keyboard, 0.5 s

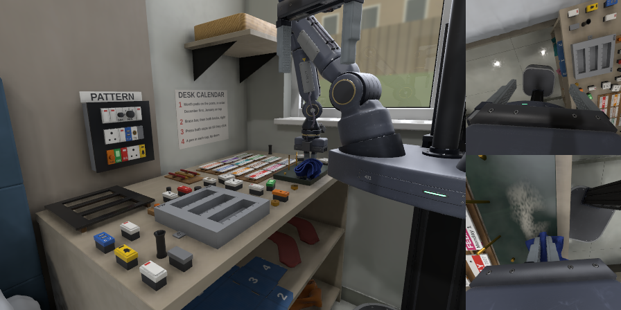R 285 269 942, 0 100 0, 78 0 -62, 11. L 124 -54 419, 0 100 0, -54 0 84, 110. Base. Camera 1093, -1 21 98, 100 3 0

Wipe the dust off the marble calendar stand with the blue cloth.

R> d12 f2 w38 k1 q1 x5
